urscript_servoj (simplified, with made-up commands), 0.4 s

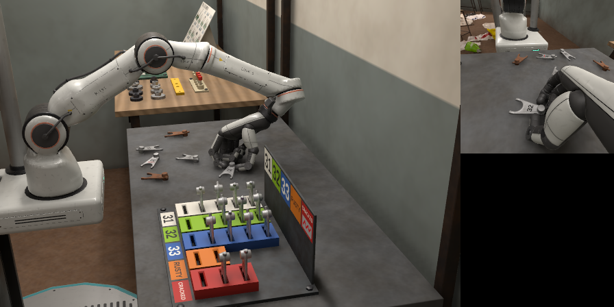R joints -2 52 63 -123 -140 99, 565 -14 -1, -26 -38 -89, -82 57 0, 11, tips 24 43 155, 25 89 157, 9 62 105, -14 57 93, -30 56 84. Torso joints 391. Base. Camera 290 -1461 665, 17 91 -38, 98 -20 -2
servoj([-0.0339, 0.9156, 1.1062, -2.1432, -2.4350, 1.7292])
rq_move(234)
set_thumb([0.024, 0.043, 0.155])
set_index([0.025, 0.089, 0.157])
set_middle([0.009, 0.062, 0.105])
set_ring([-0.014, 0.057, 0.093])
set_little([-0.030, 0.056, 0.084])
set_torso([0.391])
set_base([0.000, 0.000, 0.0000])

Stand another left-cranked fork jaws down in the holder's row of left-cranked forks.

servoj([-0.0367, 0.9094, 1.1178, -2.1560, -2.4293, 1.7137])
rq_move(246)
set_thumb([0.024, 0.047, 0.155])
set_index([0.026, 0.084, 0.157])
set_middle([0.009, 0.062, 0.106])
set_ring([-0.014, 0.057, 0.094])
set_base([0.000, 0.000, -0.0001])
